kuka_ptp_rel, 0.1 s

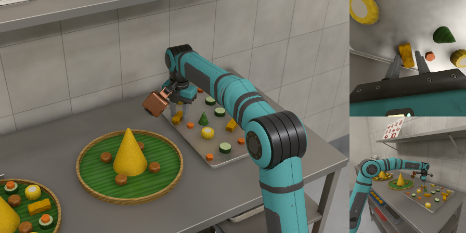R joints -2 20 81 0 78 -129, 859 25 29, 0 0 -100, -76 -65 0, 35. Base. Camera -423 566 1023, 75 -31 -58, -37 -93 2

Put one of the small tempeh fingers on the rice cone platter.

PTP_REL {A1 0.03, A2 0.08, A3 0.01, A4 -0.03, A5 -0.02, A6 -0.02}
GRIP(32.5)
